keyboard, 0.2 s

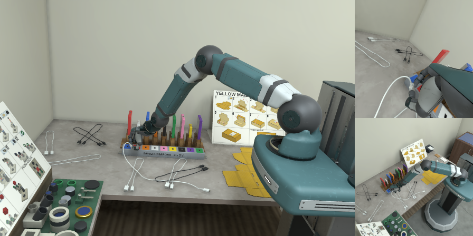R -146 648 1218, -23 97 -6, -50 -7 86, 4, tips 18 33 107, 19 59 109, 6 45 63. Base. Camera 707, 4 37 93, 100 -10 0

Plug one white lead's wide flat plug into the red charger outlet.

> d1 w12 k2 e6 j4 x4
